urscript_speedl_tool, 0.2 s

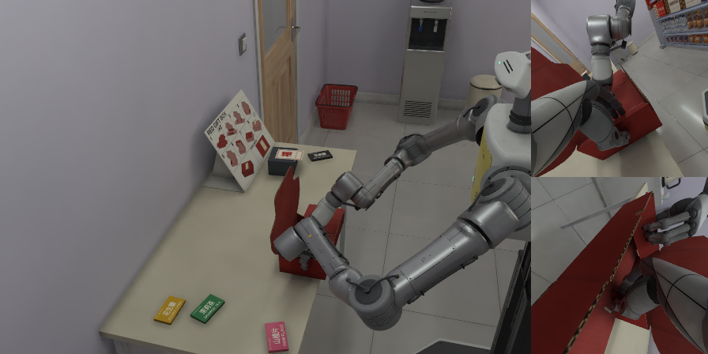R 98 1193 1447, -48 78 40, -49 14 -86, 0, tips 17 40 134, 21 54 134, 7 52 134, -11 49 129. L 83 1158 1250, 5 99 16, -30 16 -94, 32, tips 15 -27 134, 25 -73 135, 7 -76 134, -11 -72 131. Base. Camera 2064, -3 55 83, 100 5 0

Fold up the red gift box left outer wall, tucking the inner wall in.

speedl(in_tool([0.000, 0.000, 0.000, 0.00, 0.00, 0.00]), a=5) # right
rq_move(255) # right
set_thumb([0.000, 0.000, 0.000]) # right
set_index([0.000, 0.000, 0.000]) # right
set_middle([0.000, 0.000, 0.000]) # right
set_ring([0.000, 0.000, 0.000]) # right
speedl(in_tool([-0.005, 0.012, 0.033, -0.33, 0.02, 0.00]), a=5) # left
rq_move(213) # left
set_thumb([-0.002, 0.006, 0.001]) # left
set_index([0.000, 0.000, 0.000]) # left
set_middle([0.000, 0.000, 0.000]) # left
set_ring([0.000, 0.000, 0.000]) # left
set_base([0.000, 0.000, 0.00])
